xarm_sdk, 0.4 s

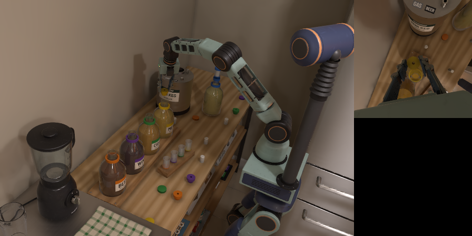R 652 -164 270, 18 -19 -97, -75 -67 0, 39. Base. Camera -106 1317 1219, 34 -75 -56, -88 -47 9
arm.set_servo_cartesian([651.7, -163.6, 269.8, -179.8, -15.2, -48.3])
arm.set_gripper_position(243)
base.move(0.0, 0.0, 0.0)

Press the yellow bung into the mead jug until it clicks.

arm.set_servo_cartesian([620.5, -114.0, 295.4, -179.8, -15.4, -40.7])
arm.set_gripper_position(198)
base.move(-0.1, 0.2, 0.0)
